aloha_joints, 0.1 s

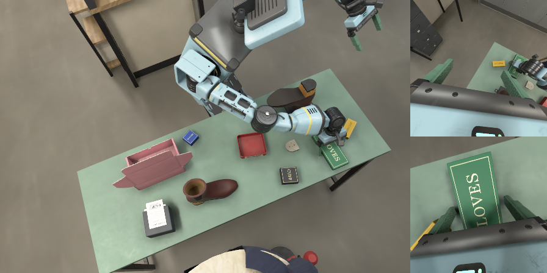R joints 107 1 -94 48 -114 77 81, 677 -57 17, 29 -17 -94, -49 -87 0, 110. L joints 135 49 -71 108 -104 97 43, 554 250 409, 67 1 -74, -15 -98 -14, 110. Torso joints 411. Base. Camera 640 -754 1376, -33 26 -91, 78 62 -10
[2.363, 0.854, -1.232, 1.877, -1.810, 1.685, 0.758, 1.00, 1.862, 0.012, -1.649, 0.835, -1.988, 1.339, 1.415, 1.00, 0.411, 0.000, 0.000, 0.000]

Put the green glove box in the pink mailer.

[2.363, 0.854, -1.232, 1.877, -1.810, 1.685, 0.758, 1.00, 1.862, 0.012, -1.648, 0.835, -1.988, 1.339, 1.415, 0.75, 0.411, 0.000, 0.000, 0.000]
